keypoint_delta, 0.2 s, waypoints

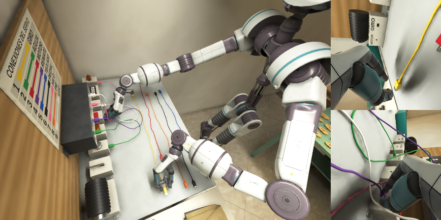R -261 818 591, -69 67 -28, 34 -4 -94, 2, tips 22 42 153, 24 73 155, 9 56 83. L 121 823 188, 26 65 -72, 93 5 37, 11, tips 21 -36 153, 23 -80 155, 9 -54 93. Base. Camera 869, 11 76 64, 99 -14 0

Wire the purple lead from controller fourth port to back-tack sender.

R505498503497500505502499491t500495500i499506500m500499507 L499500500505500501496500498t500500500i500500500m499500500 B500500500
